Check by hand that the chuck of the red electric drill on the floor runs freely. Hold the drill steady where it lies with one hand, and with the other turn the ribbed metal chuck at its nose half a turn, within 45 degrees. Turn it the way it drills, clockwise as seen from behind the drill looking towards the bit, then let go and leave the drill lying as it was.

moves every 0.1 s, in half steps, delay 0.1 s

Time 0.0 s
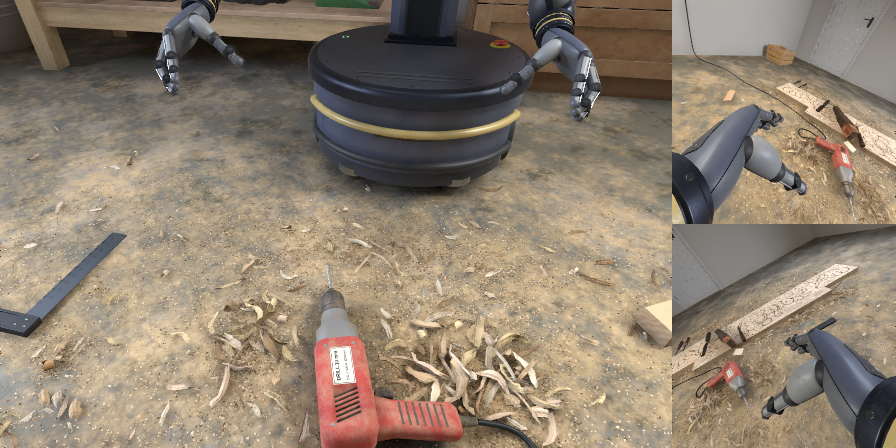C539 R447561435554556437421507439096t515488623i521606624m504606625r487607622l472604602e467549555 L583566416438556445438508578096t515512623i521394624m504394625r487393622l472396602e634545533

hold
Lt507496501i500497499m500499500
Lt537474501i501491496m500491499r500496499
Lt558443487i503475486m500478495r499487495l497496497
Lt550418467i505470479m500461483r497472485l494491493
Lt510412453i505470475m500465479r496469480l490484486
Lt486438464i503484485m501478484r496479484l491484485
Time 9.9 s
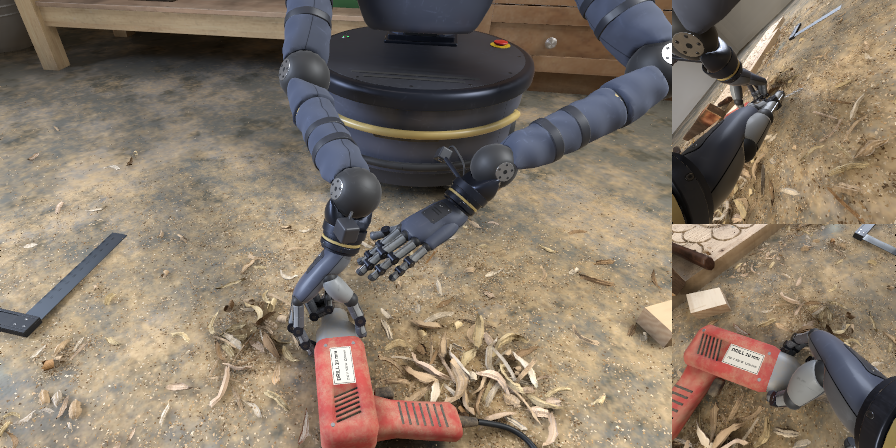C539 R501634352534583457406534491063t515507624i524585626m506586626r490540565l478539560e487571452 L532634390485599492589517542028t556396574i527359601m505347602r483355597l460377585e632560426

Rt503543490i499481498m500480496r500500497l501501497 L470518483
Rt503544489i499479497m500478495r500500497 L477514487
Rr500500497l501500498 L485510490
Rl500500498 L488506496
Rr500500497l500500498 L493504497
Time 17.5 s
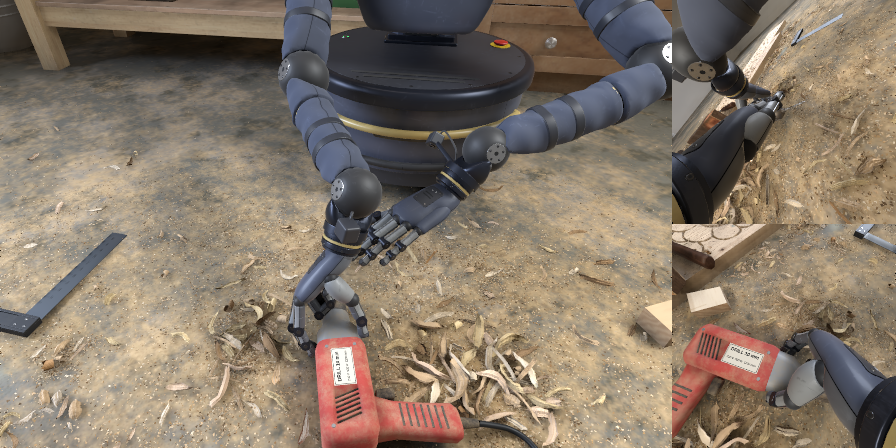C539 R501634352535583457407534491069t516506624i523589626m506590625r489543556l478542551e487571452 L530626394485598491589518543028t555396575i527359600m504346602r483355597l460377585e633560426

R500496500t500492500i500506500m500507500l500499503 L525444536
R492478504m500501500r500499506l501498505 L522452530
R482456509t499501501m500497500l501499503 L520460523
R477426512r500499505l500500503 L513470518
R476406514t500502500r500500502l500500502 L510480513
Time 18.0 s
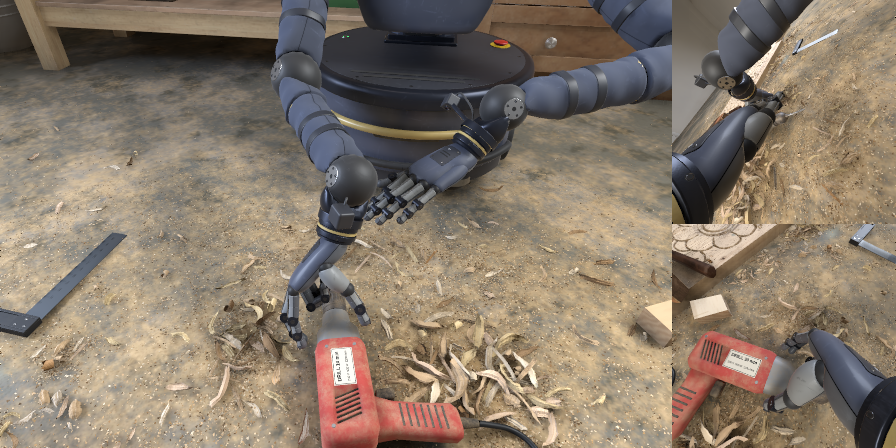C539 R499628354535583457407534491085t515496624i523596626m506596625r490541563l478540557e483572453 L536612402485598491589518543028t555396575i527359600m504346602r483355597l460377585e643555429

R477396512t500501500r500500502 L505490507
R481396511l501500501e461484497
R485414509l501500501 L500500500
R491438505
R496468502
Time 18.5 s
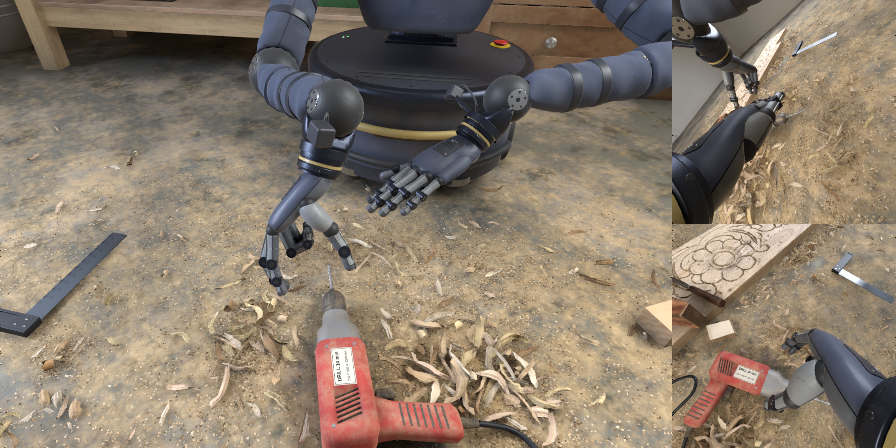C539 R494603357535583456406534491083t515498625i523596626m506596625r490541566l479540559e473570454 L537610403485598492589517543028t555396575i527359600m504346602r483355597l460377585e645554429

hold
R500500500
hold
hold
hold
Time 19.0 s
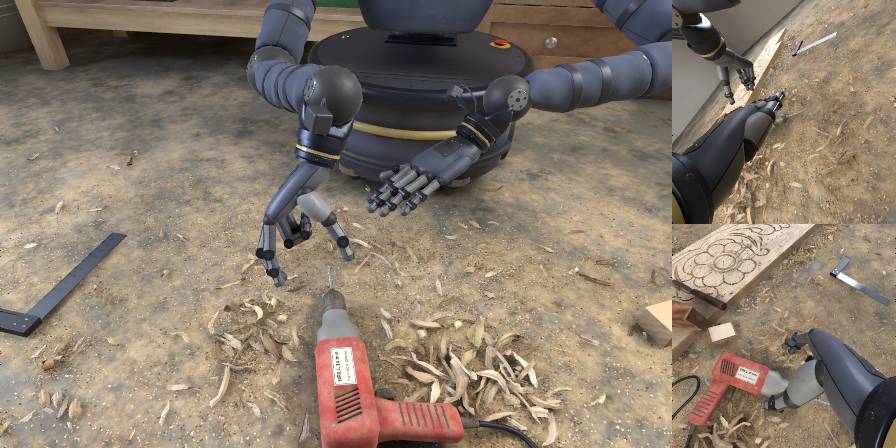C539 R493600357535583457407534491083t515498625i523596626m506596625r490541566l479540559e472569454 L537610403485598492589517542028t555396575i527359600m504346602r483355597l460377585e645554429

hold
hold
hold
hold
hold
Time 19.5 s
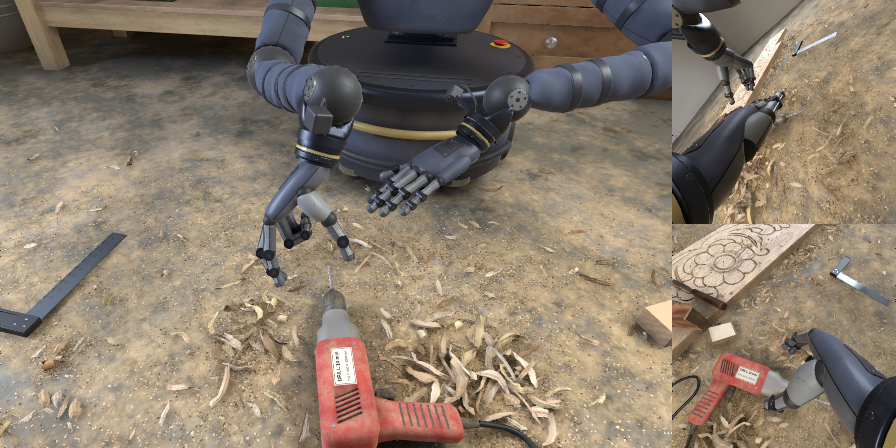C539 R493600357535583457407534491083t515498625i523596626m506596625r490541566l479540559e472569454 L537610403485598492589517542028t555396575i527359600m504346602r483355597l460377585e645554429

done
